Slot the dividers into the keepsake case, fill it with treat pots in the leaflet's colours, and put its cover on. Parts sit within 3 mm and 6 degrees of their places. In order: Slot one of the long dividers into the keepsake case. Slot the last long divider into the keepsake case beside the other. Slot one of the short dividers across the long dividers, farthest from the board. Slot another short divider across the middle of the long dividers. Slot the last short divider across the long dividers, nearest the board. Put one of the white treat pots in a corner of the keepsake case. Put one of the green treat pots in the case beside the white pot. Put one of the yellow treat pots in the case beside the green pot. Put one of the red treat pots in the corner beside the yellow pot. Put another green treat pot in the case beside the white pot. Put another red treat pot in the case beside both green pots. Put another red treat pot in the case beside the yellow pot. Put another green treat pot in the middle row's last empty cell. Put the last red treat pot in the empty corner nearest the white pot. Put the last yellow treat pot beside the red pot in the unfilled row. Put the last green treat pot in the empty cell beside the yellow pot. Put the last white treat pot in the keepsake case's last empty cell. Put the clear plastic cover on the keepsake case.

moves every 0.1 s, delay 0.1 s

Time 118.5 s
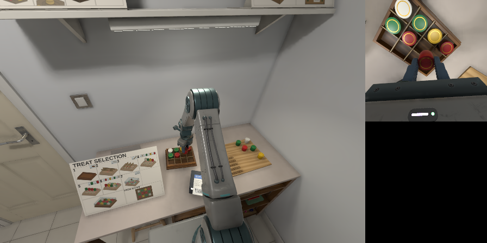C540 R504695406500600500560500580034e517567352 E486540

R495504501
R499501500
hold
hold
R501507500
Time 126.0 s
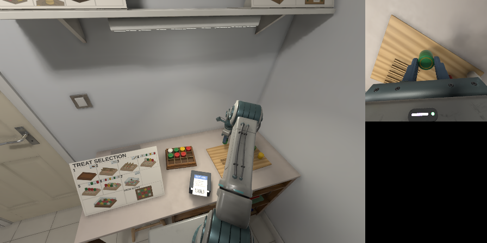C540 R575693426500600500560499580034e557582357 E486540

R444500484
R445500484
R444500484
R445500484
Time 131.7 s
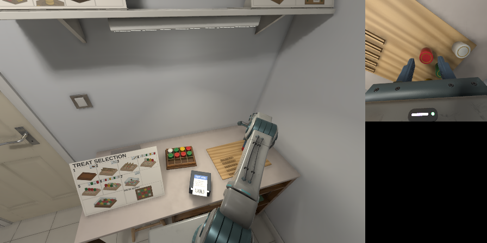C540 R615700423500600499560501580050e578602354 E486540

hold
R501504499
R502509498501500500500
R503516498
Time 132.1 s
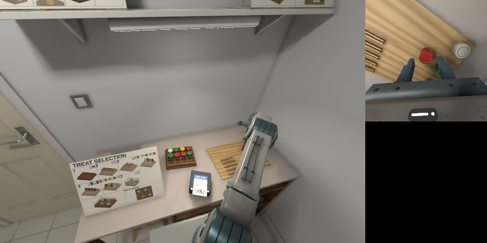C540 R615701423500600500560500580050e578602354 E486540

R502518499
R500517499
R500511500
R500506499
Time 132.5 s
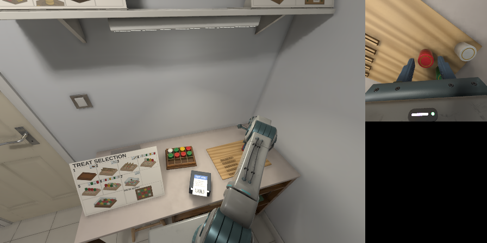C540 R616707422500600500560500580050e579607354 E486540

R500502500
hold
hold
R500500500500500500460
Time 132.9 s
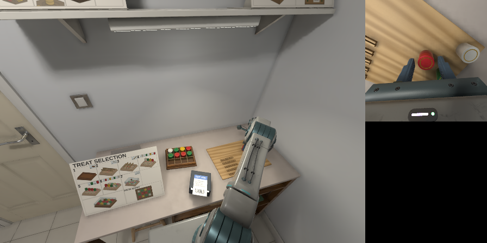C540 R616708422500600500560500580050e579607354 E486540

R500500500500500500460
R500500500500500500465
hold
R500496500
R500488500
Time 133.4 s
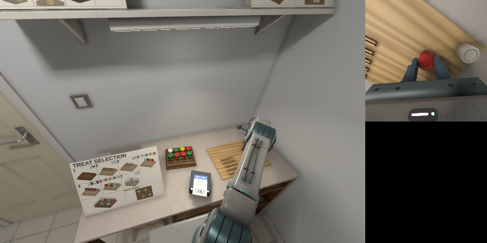C540 R616708422500600500560500580034e579607354 E486540

R499478500
R497469499
R487468497500498500500
R473473494499494500500
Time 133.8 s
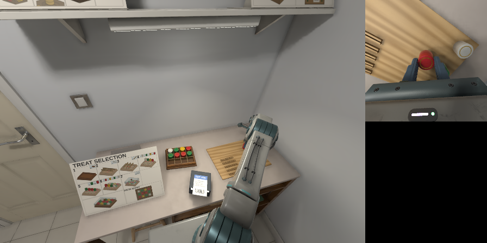C540 R615699422500600501560500580034e578597353 E486540

R458483491499488500500
R448491489500484500500
R444497487500481500500
R443499487500480500500
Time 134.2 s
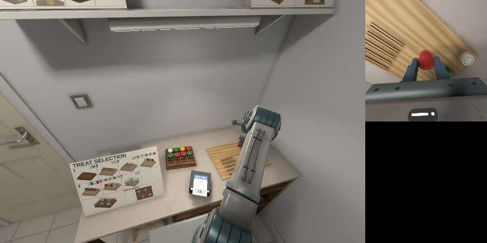C540 R598693418500600501545499589034e570582351 E486540

R443500487499479500500
R443500487499480501500
R442500487500480501500
R443499487500480500500
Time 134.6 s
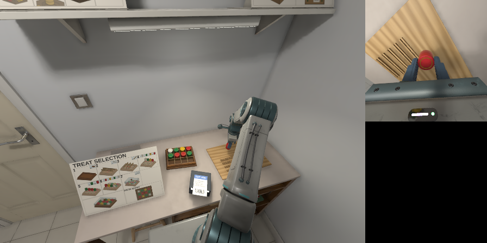C540 R578693414500600500521500598034e564575350 E486540

R443500487500480500500
R442500487499480500500
R443500487499480500500
R443500487500480500500e471490501
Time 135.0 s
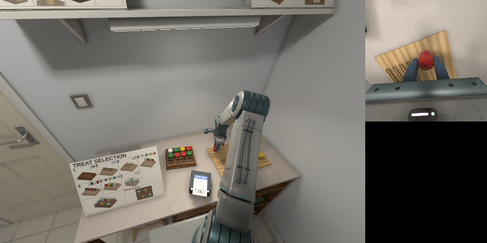C540 R555693409500600500493500600034e554569350 E486540

R443500488500480501500e471491501
R443500487500480501500e472493501
R443499487500480500500e474495501
R443500487500480500500e473496501
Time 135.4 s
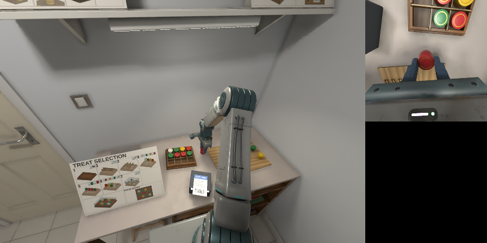C540 R532693404500600500466500594034e543565351 E486540

R442500487500480500500
R443500487500480501500
R443500487500480501500
R444500488500480500500
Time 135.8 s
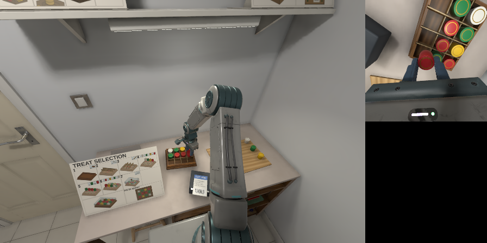C540 R506693398500600500438499579034e529564351 E486540

R447502488500481500500
R452503489500485500500
R464505492500490500500
R477507495
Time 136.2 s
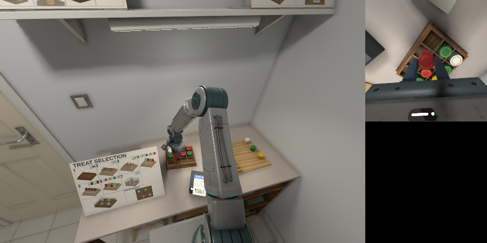C540 R488694394500600500422500563034e521565352 E486540

R489507498
R497504499
hold
hold
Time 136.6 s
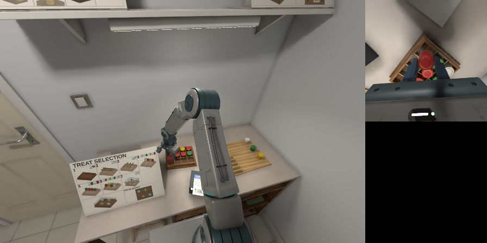C540 R481696393500600500420500560034e516567353 E486540

hold
R501505500
R501510500499499500500
R501515500
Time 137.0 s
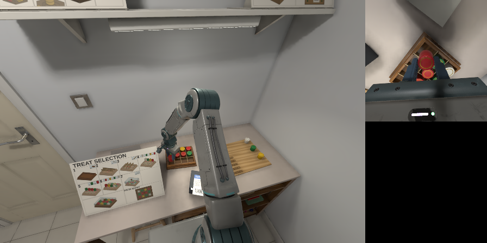C540 R482697393500600500420500560034e516568353 E486540

R500517500
R500518499
R500517500
R501514500
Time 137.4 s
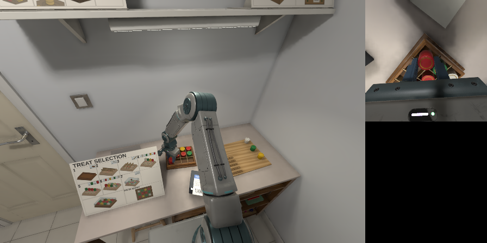C540 R482704392500600499419500559034e515572356 E486540

R500510500
R500506500
hold
hold
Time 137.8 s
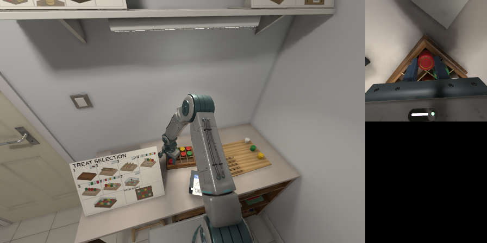C540 R482708393500600499419500559034e514575358 E486540

R500501500500501500516
hold
R500501500
hold
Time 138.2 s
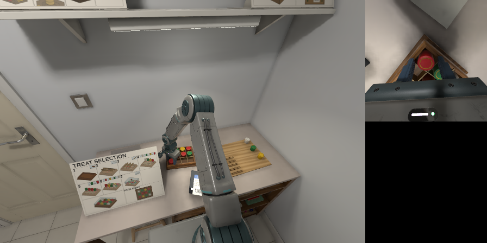C540 R482708392500600499420500560050e514575357 E486540

R500496500
R500488500
R505481500
R513477501
R526480503500504500500
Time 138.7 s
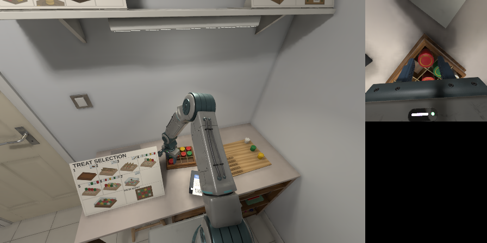C540 R482704393500600500420500560050e515573356 E486540

R541486504500510500500
R553493504499515500500
R558497505500517500500
R559499505500518500500
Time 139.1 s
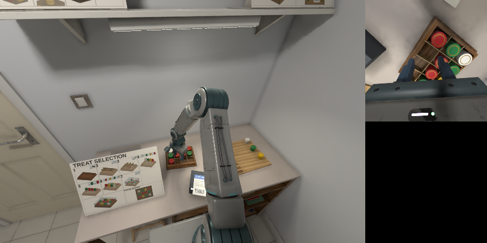C540 R500698394500600499430500571050e528566353 E486540

R559500506500518499500
R559499505500518499500
R559500505500518500500
R559499505500518500500
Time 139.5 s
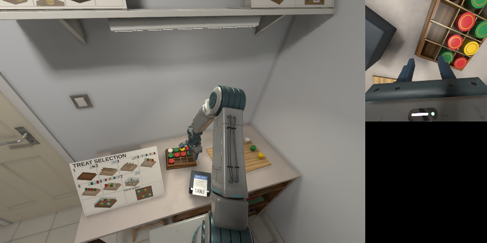C540 R523698396500600500449500586050e541565351 E486540

R560500505500518500500
R558500506500518500500e527503495
R559500506500518500500
R559499505500518500500
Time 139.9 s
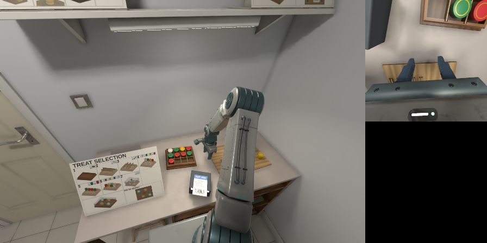C540 R544698398500600500470500595050e551566349 E486540

R559499505500518499500
R559500505500517499500
R558500505500517500500
R559500505500518500500
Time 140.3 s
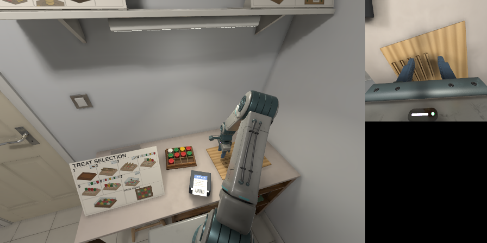C540 R571697400500600499497501600050e565570346 E486540

R559500505500518500500
R559499506500518499500
R559500505500518499500
R559499505501518500500
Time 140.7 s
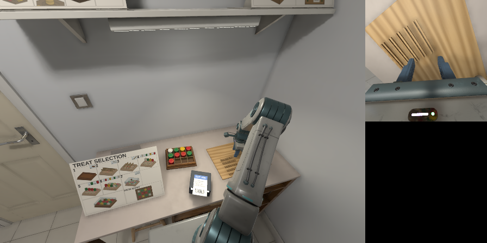C540 R591697402500600499519501598050e573574345 E486540

R559500505501518500500
R559500505501517500500
R558500505500517499500
R554501505500516499500
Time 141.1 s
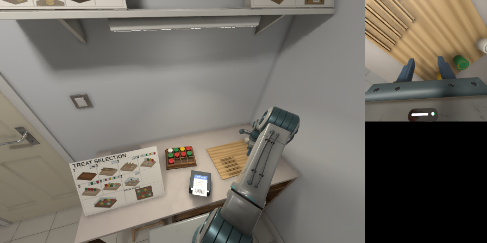C540 R615697404499600500543500590050e582583344 E486540

R548503505500513499500
R536506503500509500500
R523508502
R511507501
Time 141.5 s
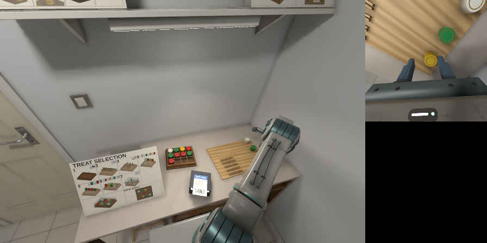C540 R634698406500600500559501581050e589596344 E486540

hold
hold
hold
R502504499
